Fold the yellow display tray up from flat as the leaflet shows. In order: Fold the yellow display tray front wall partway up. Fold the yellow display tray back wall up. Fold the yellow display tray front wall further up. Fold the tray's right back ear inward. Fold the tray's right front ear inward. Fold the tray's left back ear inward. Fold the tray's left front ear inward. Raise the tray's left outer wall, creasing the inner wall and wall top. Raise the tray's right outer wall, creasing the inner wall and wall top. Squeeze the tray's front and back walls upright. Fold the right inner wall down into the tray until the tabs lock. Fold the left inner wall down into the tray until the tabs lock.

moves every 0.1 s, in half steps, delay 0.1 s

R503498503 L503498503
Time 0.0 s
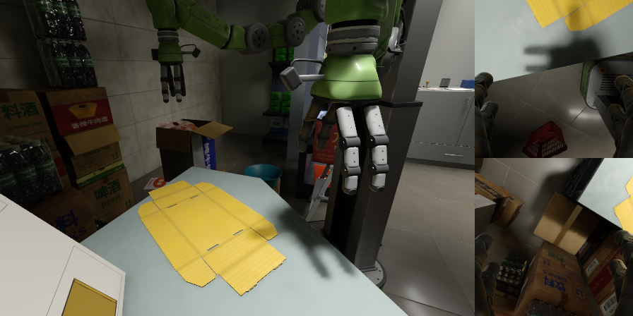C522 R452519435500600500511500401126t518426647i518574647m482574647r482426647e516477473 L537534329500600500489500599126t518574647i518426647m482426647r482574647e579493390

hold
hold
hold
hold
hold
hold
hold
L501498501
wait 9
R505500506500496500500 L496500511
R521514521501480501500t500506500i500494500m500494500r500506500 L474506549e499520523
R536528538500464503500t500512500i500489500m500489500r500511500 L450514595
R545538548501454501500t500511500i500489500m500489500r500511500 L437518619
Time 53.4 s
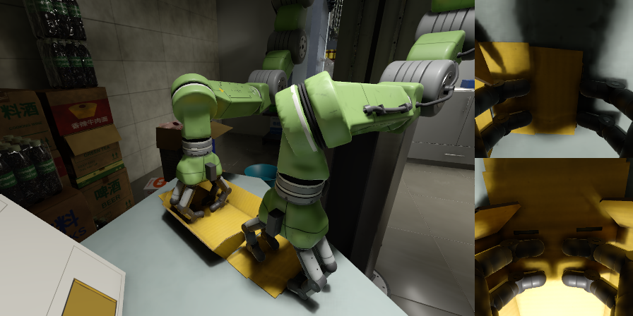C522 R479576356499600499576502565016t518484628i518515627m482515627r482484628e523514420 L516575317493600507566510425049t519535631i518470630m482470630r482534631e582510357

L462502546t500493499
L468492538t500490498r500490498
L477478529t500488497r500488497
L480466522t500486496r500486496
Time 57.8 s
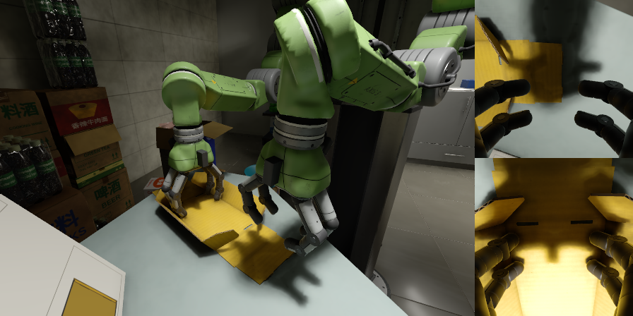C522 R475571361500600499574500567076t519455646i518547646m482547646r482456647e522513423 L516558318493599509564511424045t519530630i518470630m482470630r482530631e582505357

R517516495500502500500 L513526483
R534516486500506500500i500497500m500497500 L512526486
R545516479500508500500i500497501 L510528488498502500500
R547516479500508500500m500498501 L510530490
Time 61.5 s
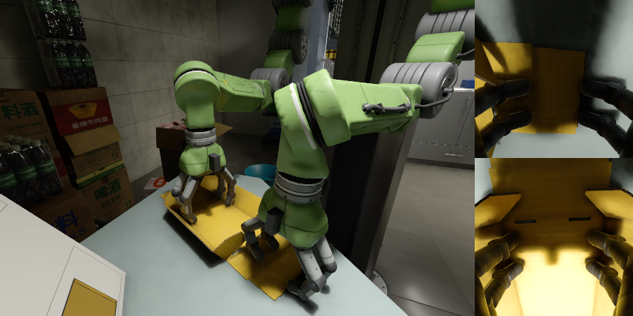C522 R482571356500600500577500563074t519455646i518545647m482546647r482455647e524513420 L516574316493600507564509424048t518534633i518470630m482470630r482533632e582511357

L492486510
L488484512t501489496r500491497
Rr500502500 L486482515t501489495
L483482517r500491496
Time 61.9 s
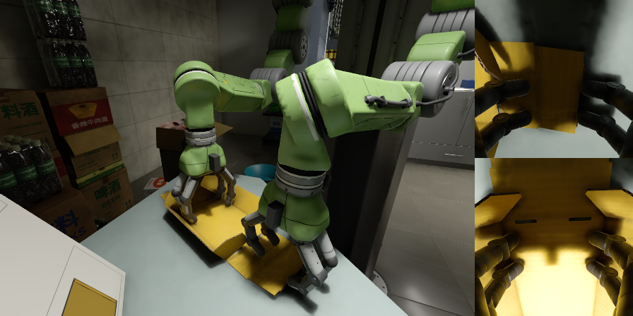C522 R482571356500600500577500563074t519455646i518545647m482546647r482456647e524513420 L516571316493600507564510424048t518533633i518470630m482470630r482533632e582510357

Rr500501500 L482484522t500489495
L478488526t500489496
Rm500498500 L478494526
Ri500502501 L480500526t500495498r500497502
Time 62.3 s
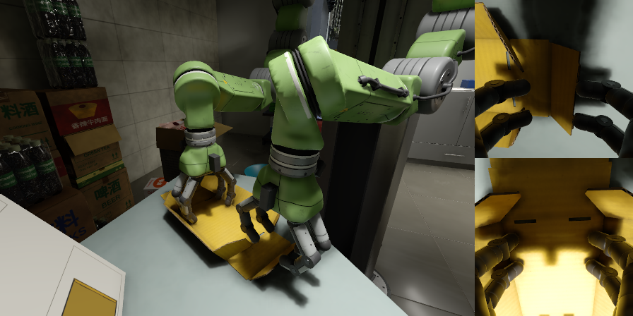C522 R482571356500600500577500564074t519455646i518545647m482545647r482455646e524512419 L513566319492600506564510424041t519527629i518470630m482470630r482527626e581509358

L484502521t500499500r500501505
L490504514t500502501r500505506
Rm500498501 Lt500504502r500508507
Lt500506502r500509506
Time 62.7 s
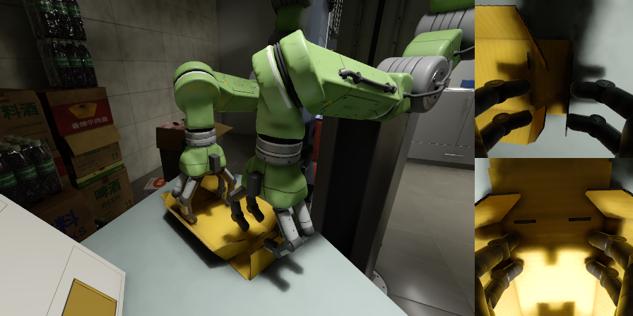C522 R482571356500600500577500564074t519455646i518545646m482545646r482455646e524512420 L510565323493600507564510424038t519523628i518470630m482470630r482521626e580509358

L500510500t500506502r500510506
Lr500511506
Rr500502502 Lr500511506
Rm500499502 Lr500512506
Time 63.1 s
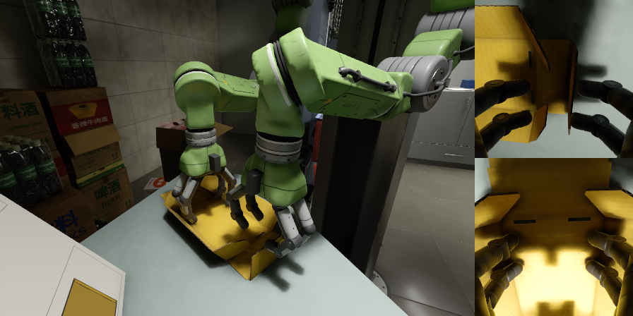C522 R482571356500600500577500564074t519455646i518545646m482545646r482454646e524512420 L510564323492599506564510424044t519530630i518470630m482470630r482526628e580509358

Ri500502503r500503502 Lr500511506
Lr500509506
Ri500503502 Lr500509506
Ri500503502 Lr500508506
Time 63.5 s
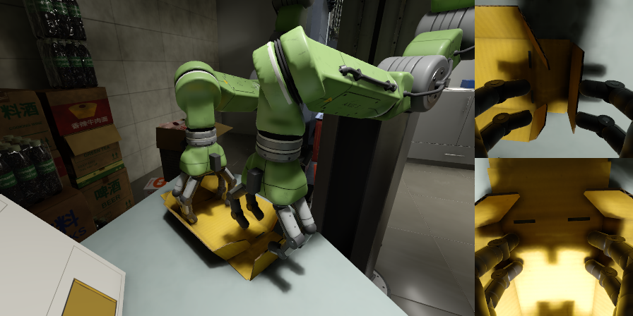C522 R482571356500600499577500564073t519455646i518544647m482544647r482454647e524513420 L510564323492600506564509424046t519532631i518470630m482470630r482531629e580508359

Lt499498499
Lr500508506
Ri500504502 L515514483t499497499
Rm500500501r500503500 L533512459r500507506
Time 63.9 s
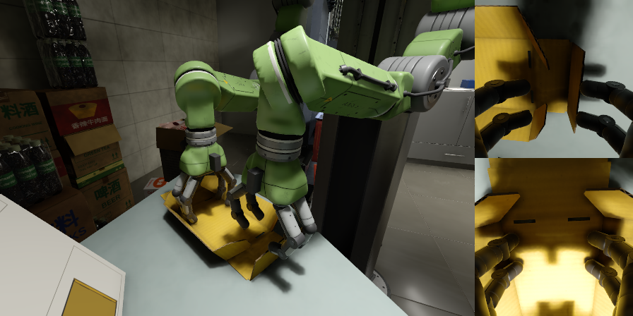C522 R482571356500600499577500564073t519455646i518544647m482545647r482454647e524512420 L510564323492600506564509424047t518532631i518470630m482470630r482531630e580508359

L540526452t500496498
L529538460t501499500r500496498
L517550481t501501500r500493495
L501546496
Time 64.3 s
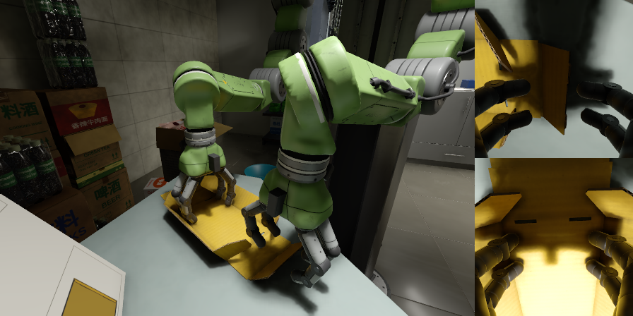C522 R482571356500600500577500564074t519455646i518546647m482546647r482456646e524512420 L517568315493599508564511424044t518529630i518470630m482470630r482537635e582510357

L485532515
L471516532r500498499
Rm500498501r500502501 L464506537r500499500
L464502537
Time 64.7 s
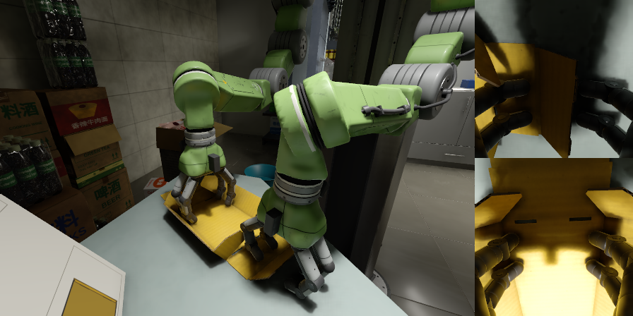C522 R482571356500600500577500564074t519455646i518546647m482546647r482456646e524512419 L515575318493599508564510424045t519531630i518470630m482470630r482531630e582512357

L475492527
Ri500502501 L484478515
R512542510 L488468510
Rr500501501 L486466513t500499500
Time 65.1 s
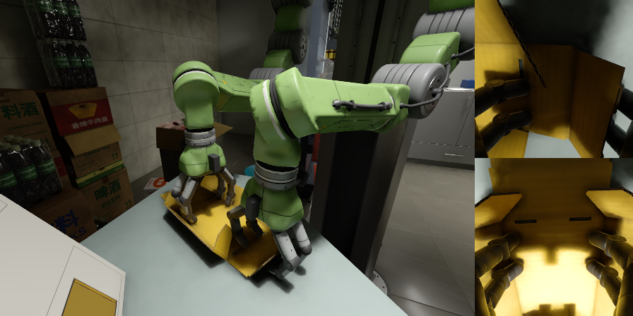C522 R482571356500600500577500564074t519455646i518546647m482546647r482455646e524512419 L510573324493599507565510424046t519531630i518470630m482470630r482531631e580511359

L481470518
L478474522
Rm500498501 L475478527r500498499
L471482530
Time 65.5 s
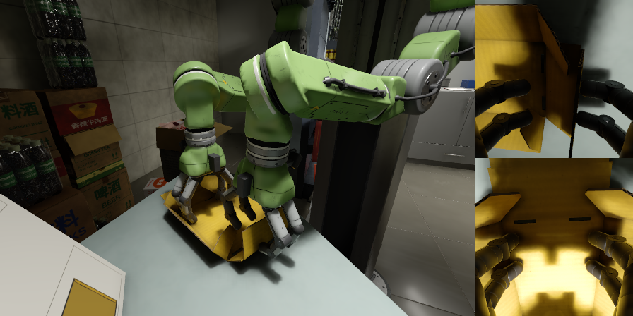C522 R482571356500600500577500564074t519455646i518545646m482545646r482455646e524512420 L506566327493599507565510424046t519531630i518470630m482470630r482532631e578509359

L469490532507500503500t499499501
Ri500503502m500498501 L471496532512500508500
Rr500502502 L475500527517500513500t499499501r500499501
L479500520521500516500
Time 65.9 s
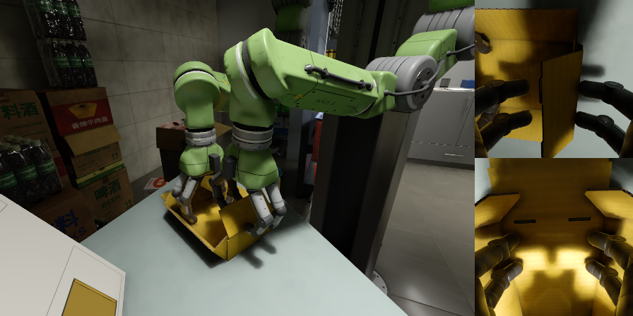C522 R482571356500600499577500564074t519455646i518545646m482545646r482455646e524513420 L501563334490599510564514425045t518531631i518470630m482470630r482530630e576508360

L483502515521500516500
L486504511517500515500
L489504508512500512500t500498499
hold
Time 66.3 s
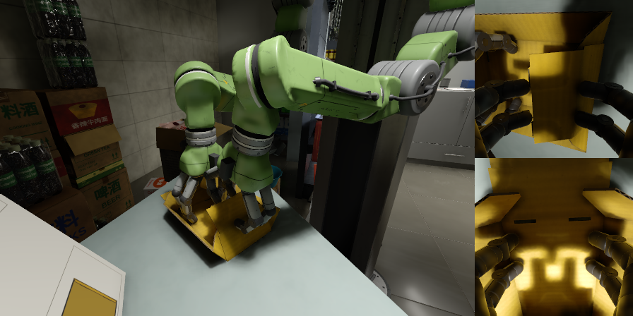C522 R482571356500600499577501564074t519455646i518545646m482545646r482455647e524513420 L497563338480595523562531428046t518531631i518469630m482470630r482530631e577510359

L505498493493500493500
Rr500501501 L513492481481500483500t501499499
Rm500497501 L518478476476500478500r500500499
L518468476476500478500r500501499
